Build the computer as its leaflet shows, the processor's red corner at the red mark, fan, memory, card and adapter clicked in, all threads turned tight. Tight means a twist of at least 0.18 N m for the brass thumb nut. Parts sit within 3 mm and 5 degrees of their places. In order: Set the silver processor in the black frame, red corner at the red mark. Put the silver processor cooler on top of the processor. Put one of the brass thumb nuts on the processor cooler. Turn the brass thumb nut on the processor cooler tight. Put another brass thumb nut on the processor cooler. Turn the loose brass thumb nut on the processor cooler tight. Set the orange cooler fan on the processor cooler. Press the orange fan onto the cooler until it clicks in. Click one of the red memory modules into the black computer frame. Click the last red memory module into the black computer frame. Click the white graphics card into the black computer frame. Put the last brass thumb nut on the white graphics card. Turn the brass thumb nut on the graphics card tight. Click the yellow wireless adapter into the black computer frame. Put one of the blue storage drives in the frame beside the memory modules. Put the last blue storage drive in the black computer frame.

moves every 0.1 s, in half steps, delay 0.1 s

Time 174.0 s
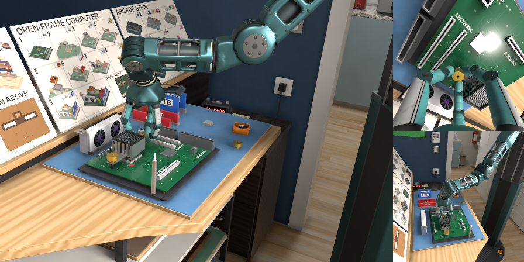C525 R477620511500600500475500403023t500481653i516509653m480512653e538551493

Rt500509495i488493493m513493494
Rt500518489i477487484m524486486
Rt500525484i468482475m533481477
Rt500524485i470483477m531482478
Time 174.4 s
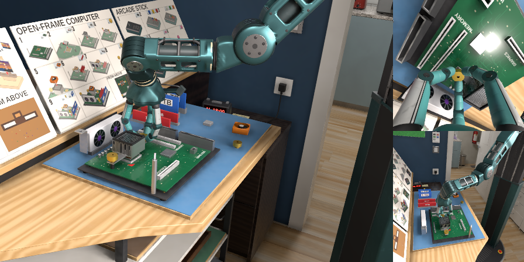C525 R477621511500600500475500403018t500484652i514508652m482510652e538551493

hold
Rm530483479
Rt500523486
hold
hold
